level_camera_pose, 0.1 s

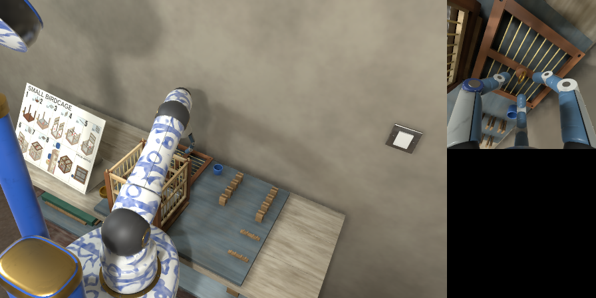R -86 1000 1164, -1 100 -1, 46 1 89, 44, tips 0 -30 147, 26 15 147, -26 15 146. Base. Camera 1107, 6 64 76, 100 -9 0
R478750541499600499546501589044t500500500i500500500m500500500 B500500500

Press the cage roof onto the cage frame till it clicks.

R478751541499600499546501589044
